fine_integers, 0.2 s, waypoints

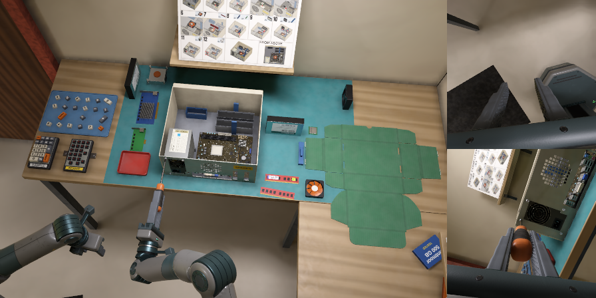R 699 120 1008, 100 -2 0, 0 -18 -98, 29. L 499 318 961, 0 0 -100, -12 -99 0, 50. Base. Camera 206 -177 2401, 45 6 -89, 11 -99 -1
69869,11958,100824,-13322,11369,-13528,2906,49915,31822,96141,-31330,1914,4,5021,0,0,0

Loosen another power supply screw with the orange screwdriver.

70068,11854,100887,-17550,7315,-17744,2021,49952,31831,96155,-31335,1913,-5,5022,-21,-1,2
